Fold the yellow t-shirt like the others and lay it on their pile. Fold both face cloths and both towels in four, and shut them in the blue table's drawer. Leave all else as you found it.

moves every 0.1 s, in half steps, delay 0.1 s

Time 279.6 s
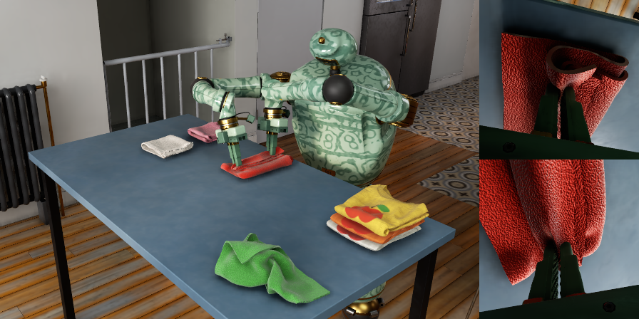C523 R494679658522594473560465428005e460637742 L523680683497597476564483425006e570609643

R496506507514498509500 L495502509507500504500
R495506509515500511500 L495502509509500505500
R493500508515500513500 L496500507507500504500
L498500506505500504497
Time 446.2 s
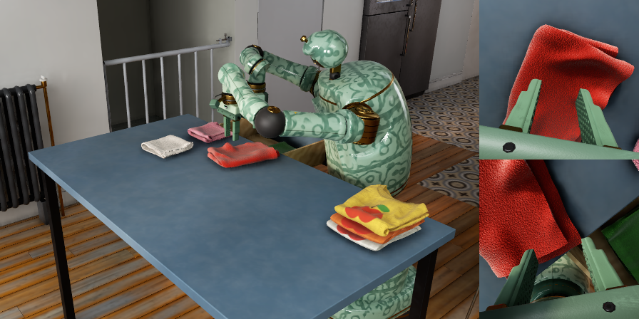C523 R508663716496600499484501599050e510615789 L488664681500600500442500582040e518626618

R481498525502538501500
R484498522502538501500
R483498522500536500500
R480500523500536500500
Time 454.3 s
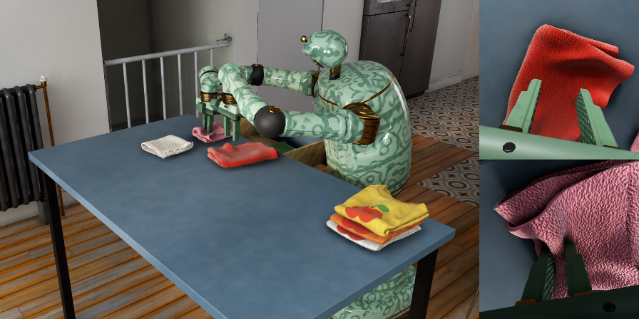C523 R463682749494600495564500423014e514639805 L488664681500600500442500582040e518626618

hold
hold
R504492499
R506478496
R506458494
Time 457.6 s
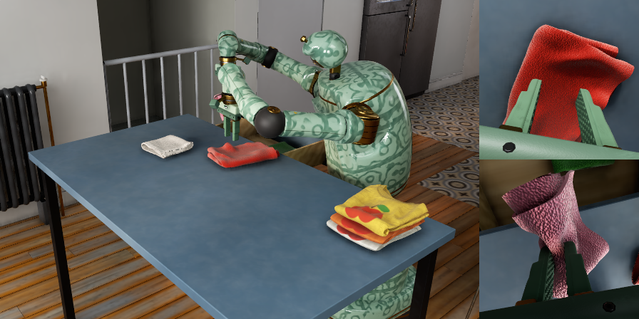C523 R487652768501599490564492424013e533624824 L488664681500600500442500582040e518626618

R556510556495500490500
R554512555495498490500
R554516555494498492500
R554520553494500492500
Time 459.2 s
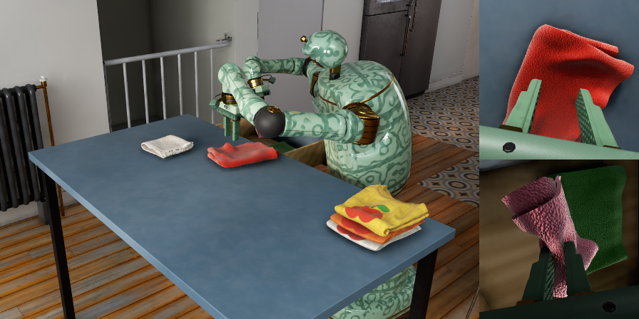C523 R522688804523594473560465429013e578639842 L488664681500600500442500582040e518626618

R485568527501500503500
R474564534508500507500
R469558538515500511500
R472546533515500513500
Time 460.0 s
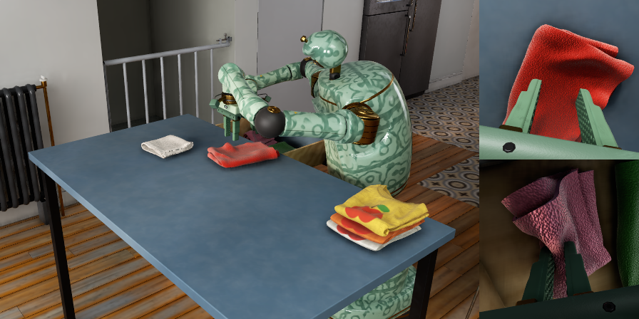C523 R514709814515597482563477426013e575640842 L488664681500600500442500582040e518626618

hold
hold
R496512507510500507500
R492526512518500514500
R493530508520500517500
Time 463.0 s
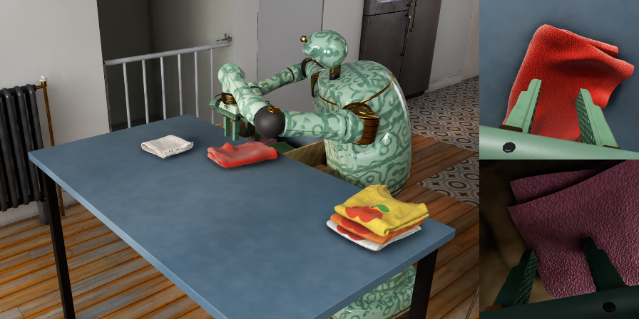C523 R510716818500600500564500424052e576640842 L488664681500600500442500582040e518626618

R500440500e516504501 Le500502500
R501426498497500501500
R499418491497500503500
R499420485496500505500
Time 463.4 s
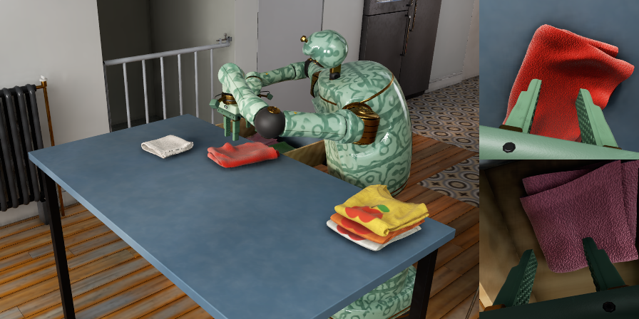C523 R510700818498600499564500424052e580640842 L488664681500600500442500582040e518627618

R497420478494500504500
R496422473494500504500
R497438476
R497456484497500501500
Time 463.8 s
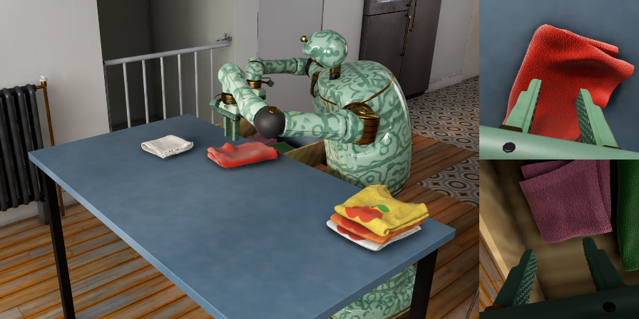C523 R510686813495600496564500424052e580639842 L488664681500600500442500582040e518627618

R499476491
hold
hold
hold
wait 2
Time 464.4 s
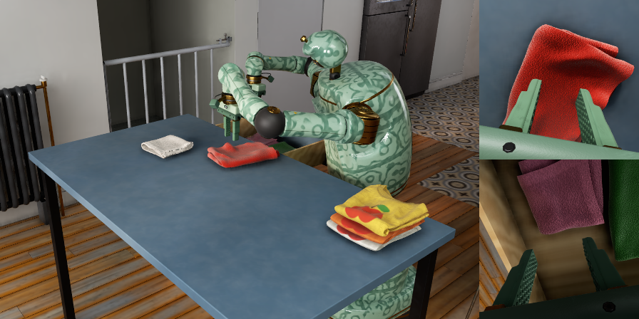C523 R509682812495600495564500424052e578638842 L488664681500600500442500582040e518627618

R500500500
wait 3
R492486487499500502500
R478470472
R463460452499500504500
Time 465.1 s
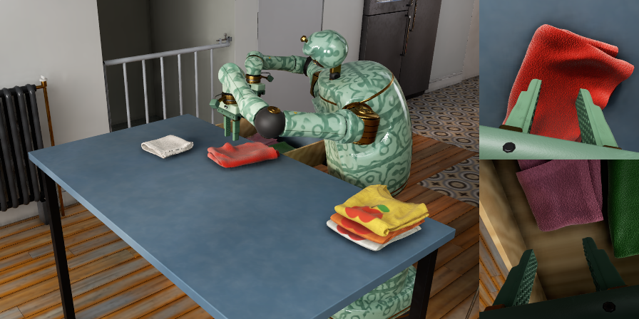C523 R507679809494600495564500424052e575638842 L488664681500600500442500582040e518627618

R453456438496500505500
R445458430496500505500
R442464427496500505500
R440472424496500505500e419478476
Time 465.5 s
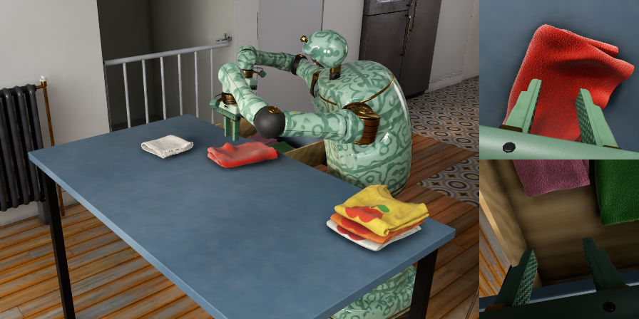C523 R495670795491599492564500424052e558635839 L488664681500600500442500582040e518627618

R439478423496500505500
R439482423496500507500
R439488423494500506500
R437490423493500508500
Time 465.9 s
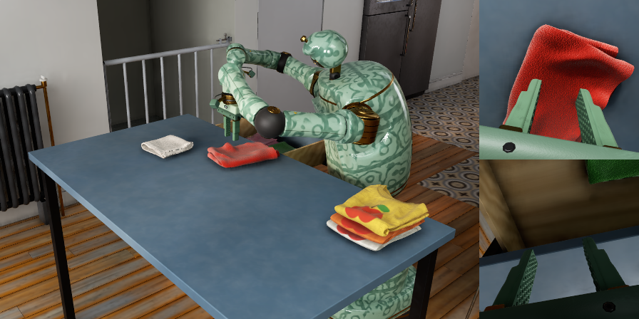C523 R484667780487599490564500424052e545632833 L488664681500600500442500582040e518627618

R437492423493500508500
R437492423494500506500
R436494425496500507500
R434494424495500509500
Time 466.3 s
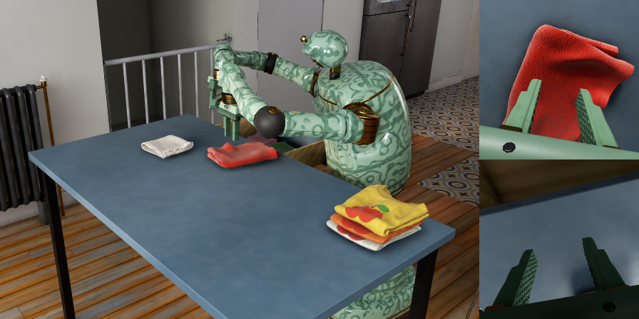C523 R470665763484598486564499424052e530630823 L488664681500600500442500582040e518627618

R433494426495500509500
R431496427495500509500
R431498427493500508500
R430500429494500506500
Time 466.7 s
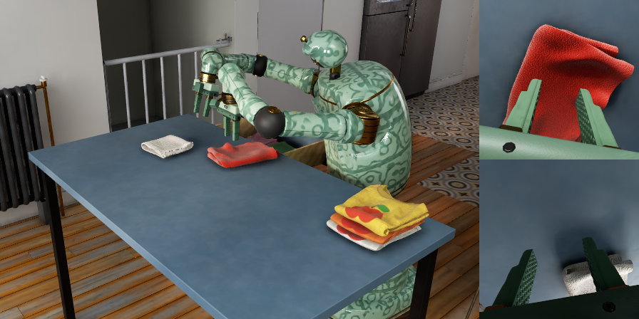C523 R453664745478596481564500424052e514630805 L488664681500600500442500582040e518627618

R428502430496500507500
R428506430498500508500
R429510433496500507500
R427516434496500507500
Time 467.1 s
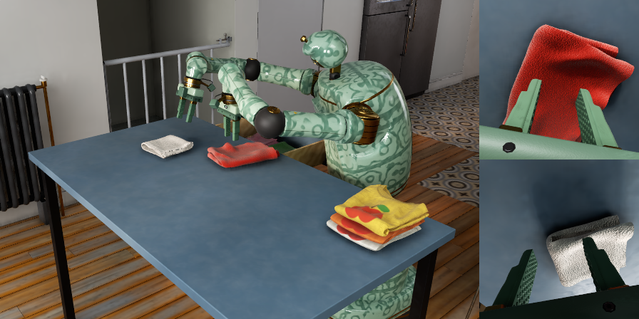C523 R438665730475594478565499424052e506630787 L488664681500600500442500582040e518627618

R427518439496500507500
R440516451498500508500
R458512468498502508500
R477506486
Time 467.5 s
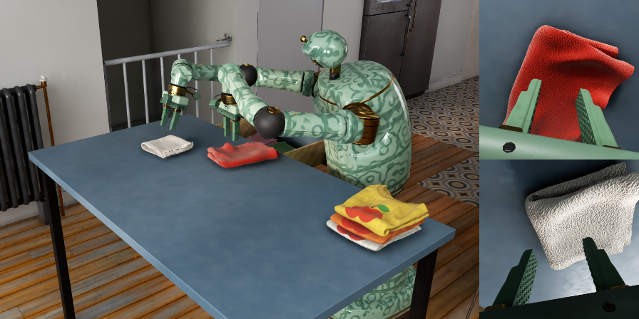C523 R426669719472593476564500423052e502631768 L488664681500600500442500582040e518627618

R490502497
hold
hold
R501506498
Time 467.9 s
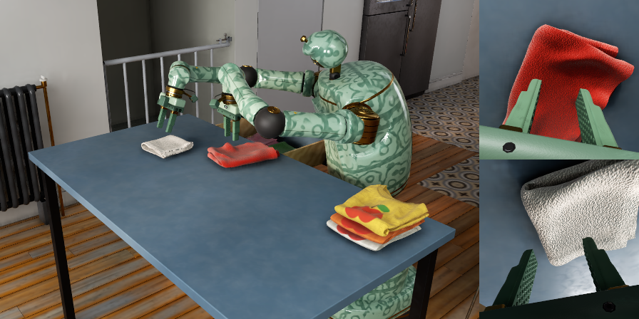C523 R424669718471593476564500423052e502631767 L488664681500600500442500582040e518627618

R501516492501500498500
R498526487503498497500
R497532484503500497500
R499536489503500499500
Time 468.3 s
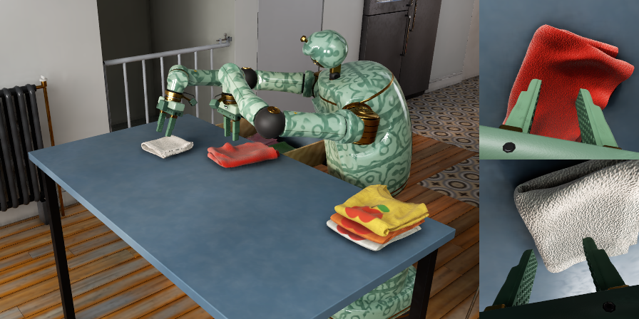C523 R424675716473594477564500423052e502633762 L488664681500600500442500582040e518627618

R501538496503500499500
R500532500
R500522500
R502510501
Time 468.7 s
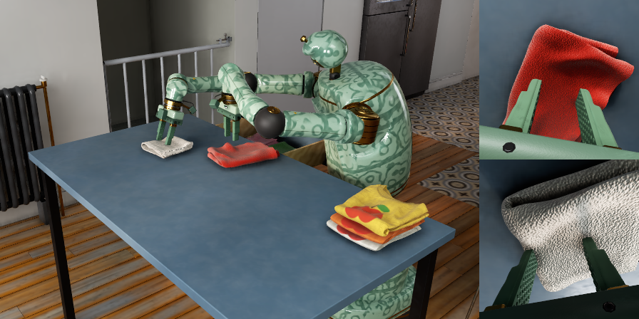C523 R423681715474594478564500423052e502636761 L488664681500600500442500582040e518627618

hold
hold
hold
R506502496500500500490
R509504492500500500490
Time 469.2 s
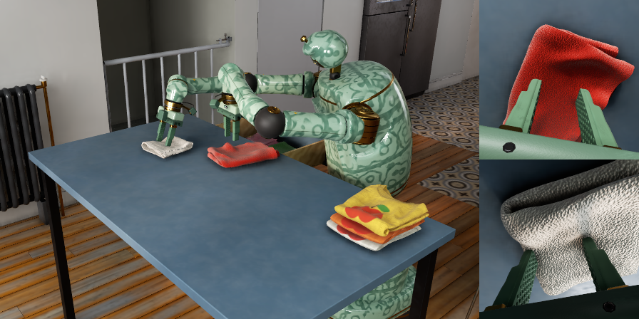C523 R424682715473594478564500423051e502637761 L488664681500600500442500582040e518627618

R506504494500500500496
hold
hold
hold
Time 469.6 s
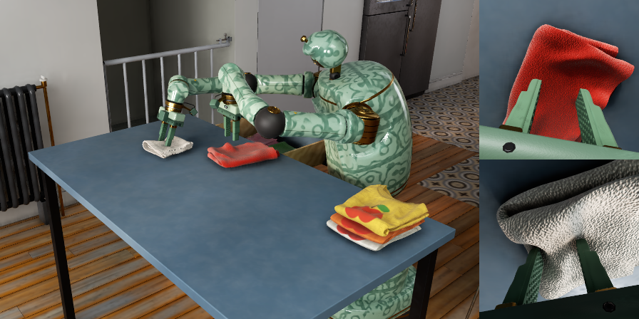C523 R424682714473594478564500423038e502637762 L488664681500600500442500582040e518627618

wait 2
R506502494500500500490
R510502489500500500490
R509502492500500500493
hold
R503502499
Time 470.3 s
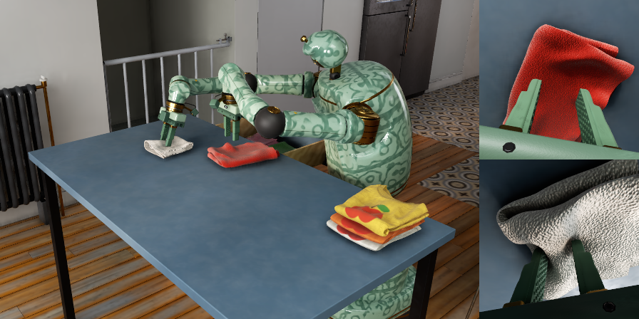C523 R426682713473594478564501423029e502637763 L488664681500600500442500582040e518627618

hold
hold
hold
hold
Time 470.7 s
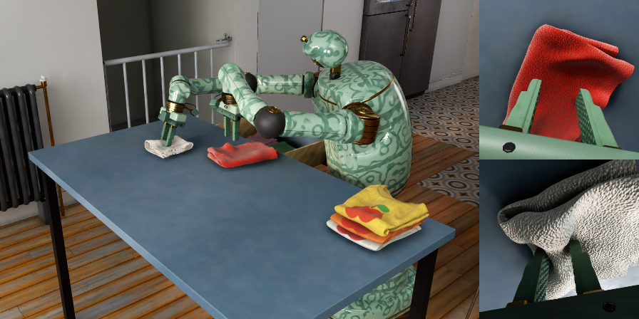C523 R426682713473594478564500424025e502637763 L488664681500600500442500582040e518627618

R507502492501500498490
R513502487501500498490
R510502489500500500491
R506504496500500500491
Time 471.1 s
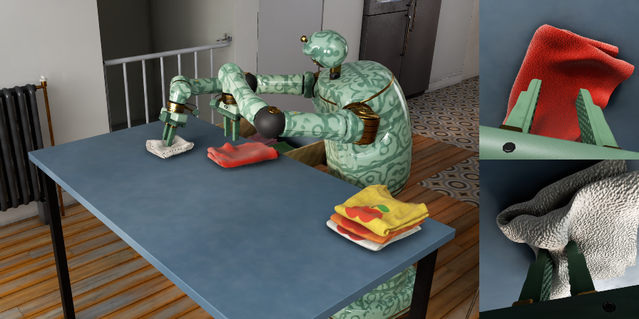C523 R427682711474594478564500423017e502637763 L488664681500600500442500582040e518627618

R503504499500500500493
R503504499500500500493
R503502499498500499493
hold
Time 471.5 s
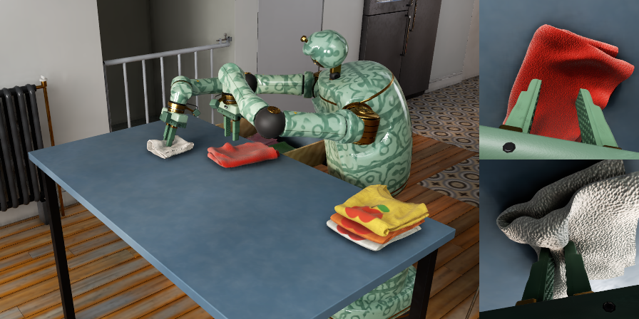C523 R427682711473594478564500423013e502637763 L488664681500600500442500582040e518627618

hold
hold
R503490497
R503474497
R508454496
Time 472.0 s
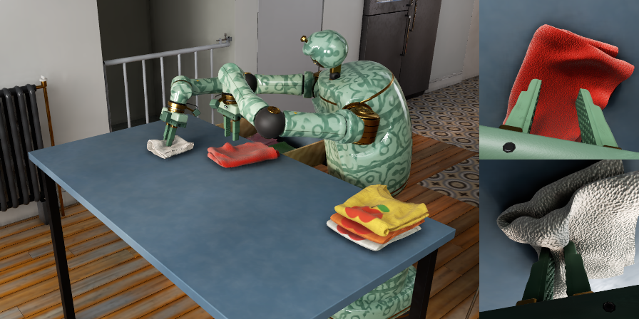C523 R427680710473594478564500423012e502636763 L488664681500600500442500582040e518627618

R511440499
R512432502
R515434507
R520438511
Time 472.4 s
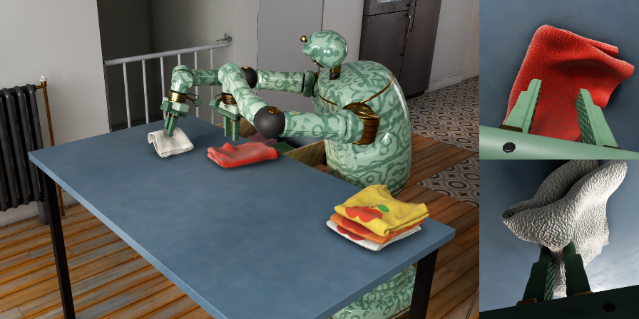C523 R429668710473594478564500423012e502629765 L488664681500600500442500582040e518627618

R525440514
R529442520
R531446521
R526458517501500498500
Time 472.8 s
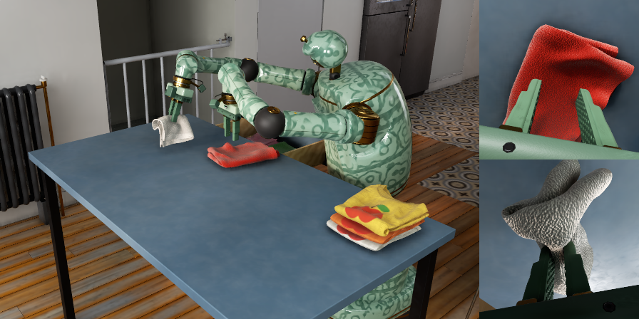C523 R435656714473594478564500423012e504622772 L488664681500600500442500582040e518627618

R520468511
R511482506
hold
hold
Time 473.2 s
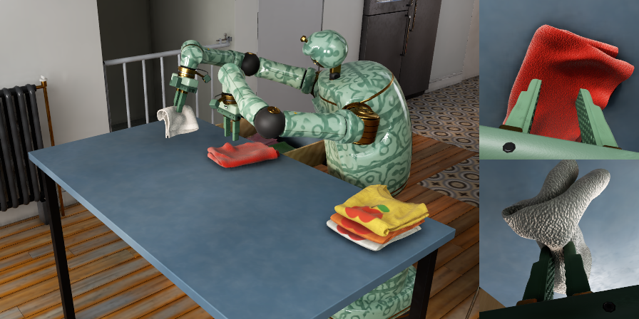C523 R438650716474594478564500423012e505620774 L488664681500600500442500582040e518627618

hold
hold
hold
hold
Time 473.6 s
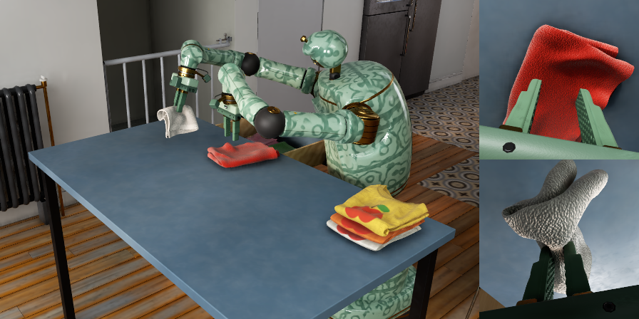C523 R438650716474594478564500423012e505620774 L488664681500600500442500582040e518627618

hold
hold
hold
hold
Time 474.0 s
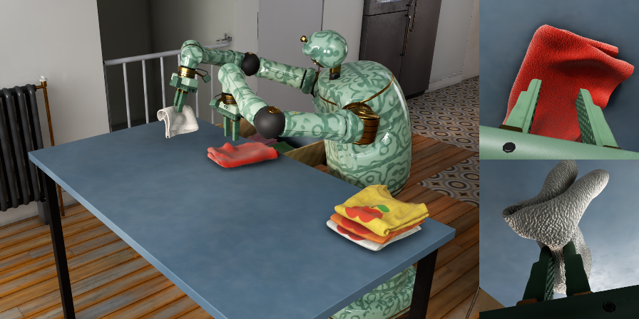C523 R438650716474594478564500423012e505620774 L488664681500600500442500582040e518627618

hold
hold
hold
hold
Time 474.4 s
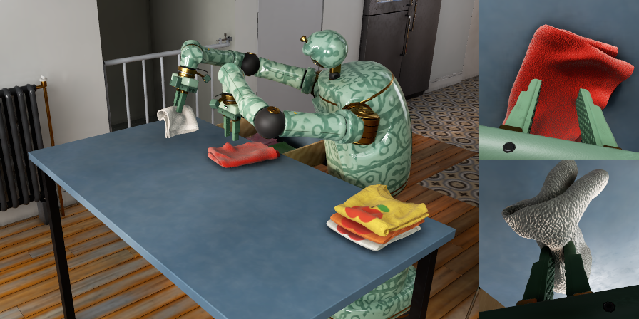C523 R438650716474594478564500423012e505620774 L488664681500600500442500582040e518627618

hold
hold
R513498513
R525500527498500499500
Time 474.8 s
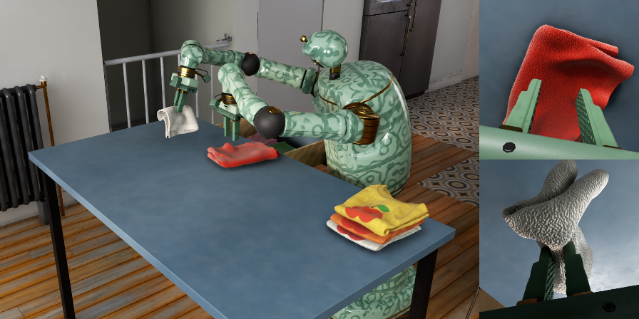C523 R438650716474594478564500423012e505620774 L488664681500600500442500582040e518627618

R540500545497500497500
R549500556
R554498560497498497500e522516581
R556500560496500494500
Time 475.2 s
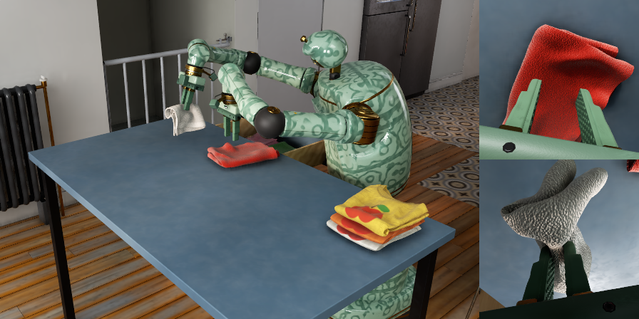C523 R446650726474594477564499423012e509622791 L488664681500600500442500582040e518627618

R554500561496500494500
R554500561496500494500
R556500560
R556502560497500495500
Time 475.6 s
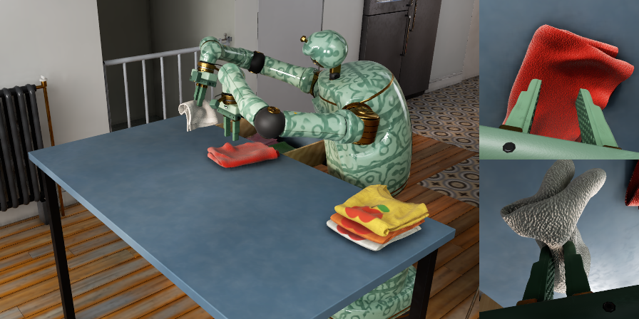C523 R456651738476594474564495423012e514625803 L488664681500600500442500582040e518627618

R556502560496500494500
R554502560496498494500
R557502558494498494500
R557504558494500494500
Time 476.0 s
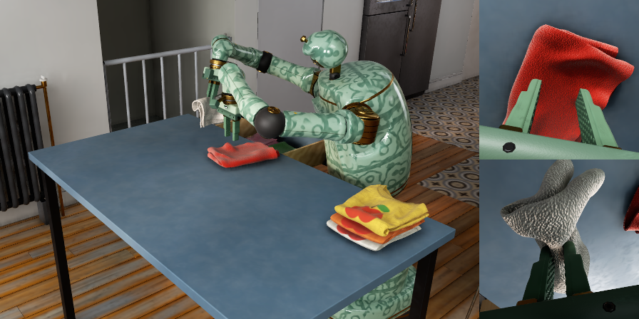C523 R469652752479593471564491424012e527628820 L488664681500600500442500582040e518627618

R555508558494500494500
R555512558494500494500
R556516556494500494500
R556520556494500492500
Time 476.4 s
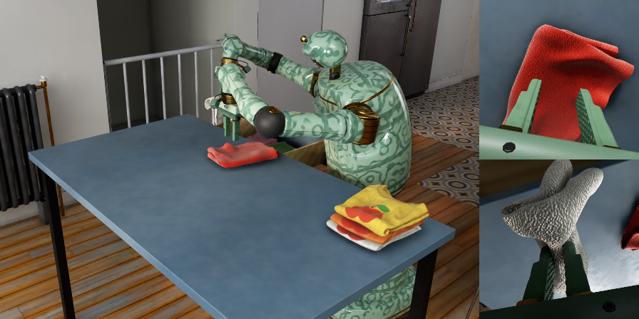C523 R481654764482593467564485424012e540632831 L488664681500600500442500582040e518627618

R554524555494500492500
R550530552494500494500
R544540546490500493500
R538552539489500490500
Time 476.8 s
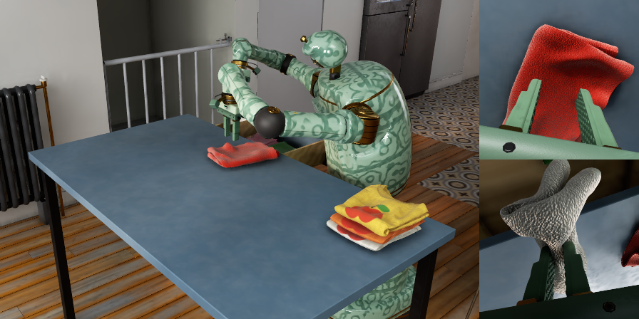C523 R492660776486592463563479425012e556635838 L488664681500600500442500582040e518627618

R526564529489500490500
R516572522490500491500
R508574513490500491500
R504576506492500493500
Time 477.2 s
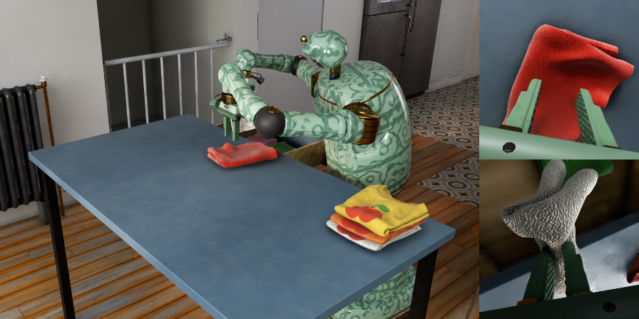C523 R497675782492589456561469427012e564638840 L488664681500600500442500582040e518627618

R496576499494500494500
R489576496495500496500
R479572501498500499500
R471568512503500503500
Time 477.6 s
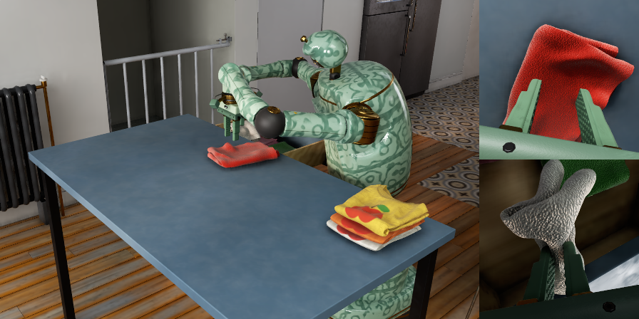C523 R495691782496587452560463429012e562640840 L488664681500600500442500582040e518627618

R465564524508500507500
R464560533513500511500
R471548533515500513500
R481534527513500513500
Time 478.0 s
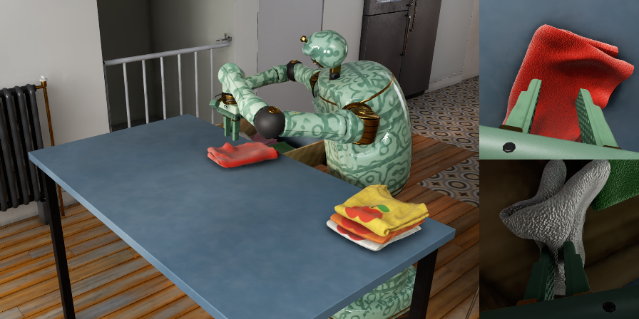C523 R488704786493590456562470427012e558643839 L488664681500600500442500582040e518627618

R491516514
R499504504503500503500
R500498500
hold
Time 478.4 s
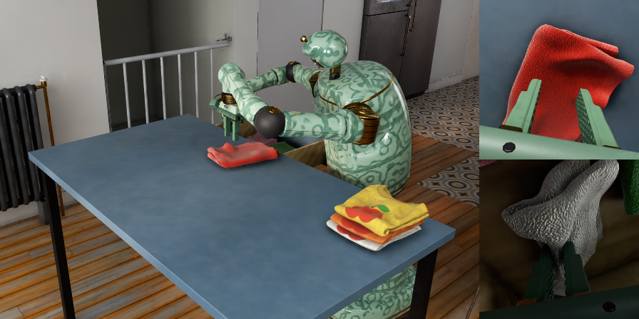C523 R485709790488591461563477426011e558643839 L488664681500600500442500582040e518627618

hold
hold
R496512505510500507500
R495524509518500514500
R496528507520500517500
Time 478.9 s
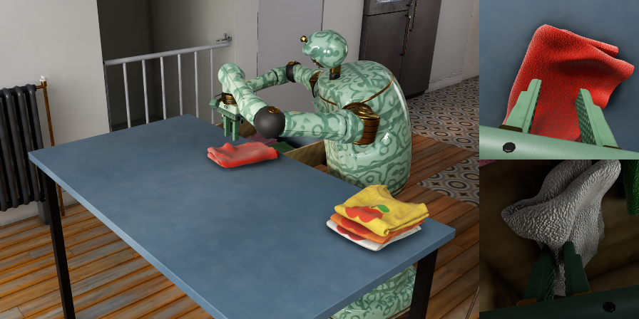C523 R485710790484593466564483425011e558644839 L488664681500600500442500582040e518627618

R496524505518500516500
R497516503515500513500
R499510502510500509500
R502506501
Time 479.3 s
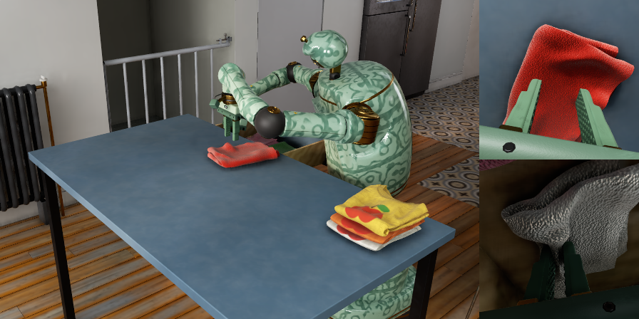C523 R484715791475594476564497424011e558644839 L488664681500600500442500582040e518627618

hold
hold
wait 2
R499500504500500500521
R496500507
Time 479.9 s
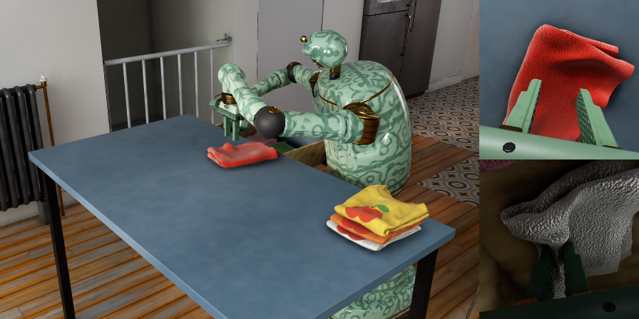C523 R484716791474594478564500424011e559644839 L488664681500600500442500582040e518627618

R496500507
R497500503502500501500
hold
hold
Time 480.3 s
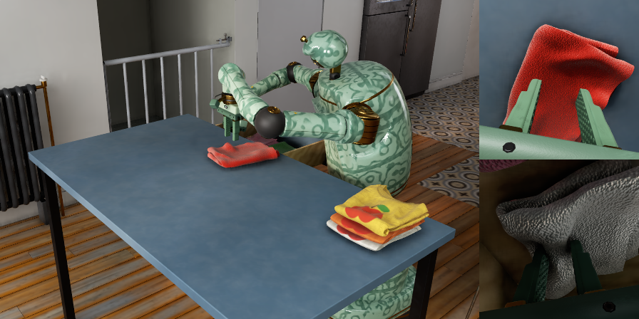C523 R483716792474594478564500423032e558644839 L488664681500600500442500582040e518627618

hold
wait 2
R499498504500500500520
R496498507
R496498505
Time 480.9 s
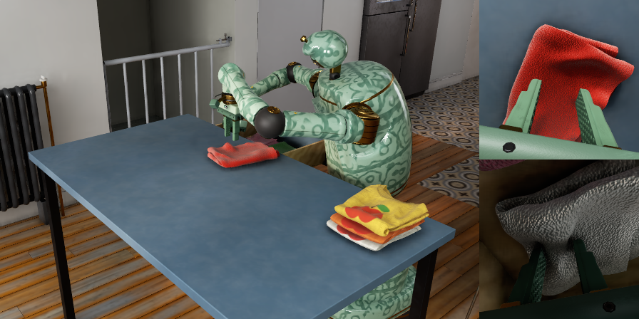C523 R483716793474594478564500423043e558644839 L488664681500600500442500582040e518627618

hold
hold
hold
hold
R503482503
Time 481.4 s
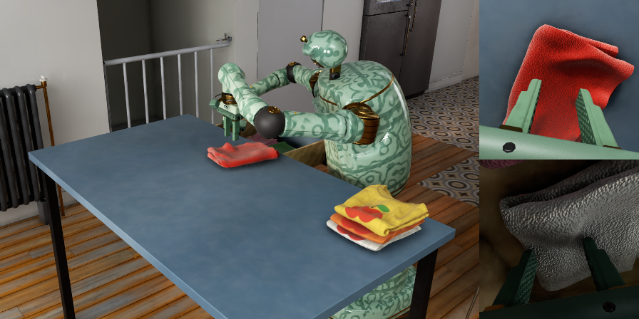C523 R482716793474594478564500423052e558644839 L488664681500600500442500582040e518627618

R506460506
R510436507501500498500
R511422504503500497500
R513414498504500495500
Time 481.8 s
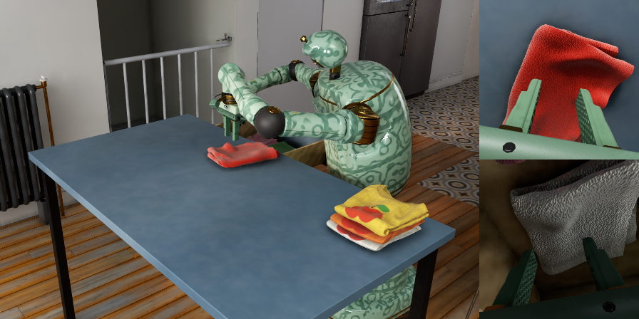C523 R484703795474594479564500423052e561641840 L488664681500600500442500582040e518627618

R515414492504500493500
R516416488507500492500
R516418488507500492500
R514432488
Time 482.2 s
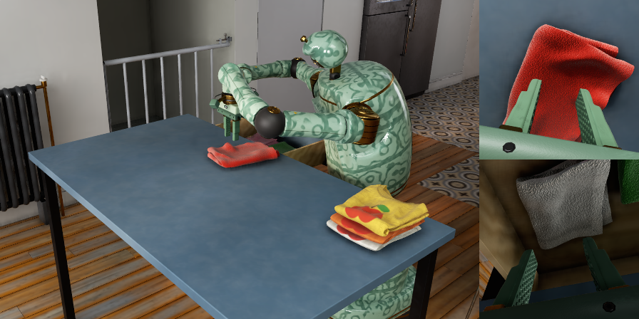C523 R487686793479596483564500423052e561639840 L488664681500600500442500582040e518627618

R509452490503500497500
R506474496e490490499
R503490499501500498500
hold
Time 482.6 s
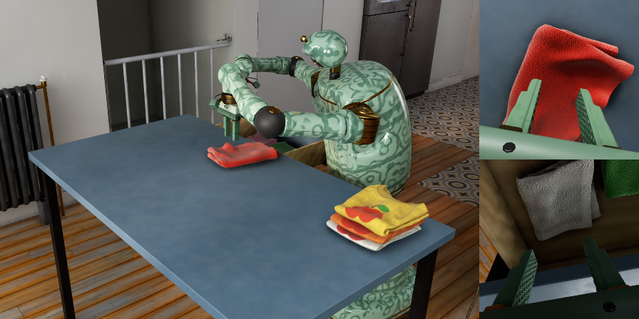C523 R489679792481597484564500423052e559637839 L488664681500600500442500582040e518627618

hold
R501494492503492499497 L501498498500500500510
R500486481505484497500
R501478471508476496500 L501500498500502500500
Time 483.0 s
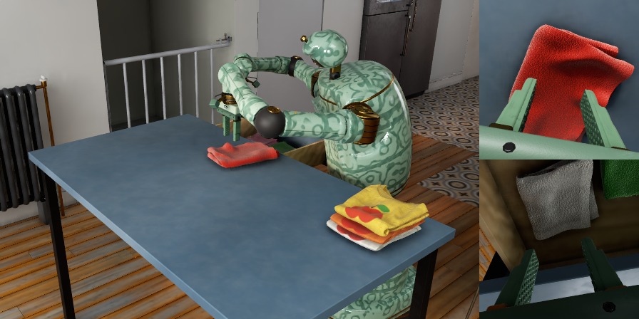C523 R489678790482597485567501426049e558637839 L488664681500600500442500582050e518627618

R501474465508468496500 L501502498
R502472461510466495500 L501502498500502500500
R505472459510466495500 L501500496
R505474459510464495500 L501500496500502500500
